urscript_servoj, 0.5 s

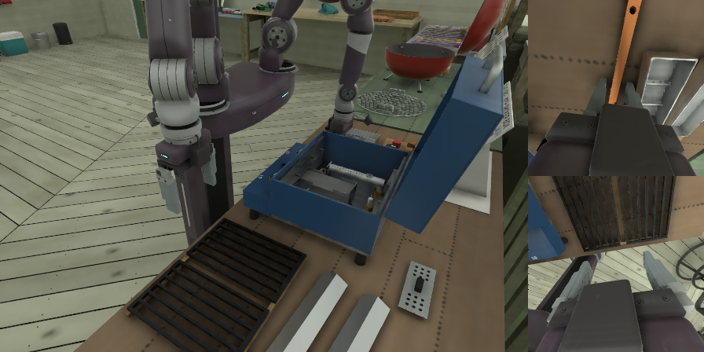R joints 57 5 27 128 1 20 -58, 198 -396 217, 0 1 -100, 0 -100 -1, 94. L joints 22 22 70 91 0 -4 153, 275 276 18, -1 0 -100, 8 100 0, 35. Torso joints 726. Base. Camera 582 -745 594, -44 70 -56, 85 53 0
servoj([0.9904, 0.0817, 0.4773, 2.2390, 0.0178, 0.3542, -1.0081]) # right
rq_move(0) # right
servoj([0.3889, 0.3902, 1.2266, 1.5956, 0.0039, -0.0644, 2.6692]) # left
rq_move(160) # left
set_torso([0.726])
set_base([0.000, 0.000, 0.0000])

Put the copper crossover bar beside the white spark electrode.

servoj([0.9898, 0.0825, 0.4784, 2.2390, 0.0165, 0.3524, -1.0062]) # right
servoj([0.3876, 0.4141, 1.2244, 1.5849, 0.0091, -0.0776, 2.6659]) # left
set_base([0.000, 0.000, -0.0001])
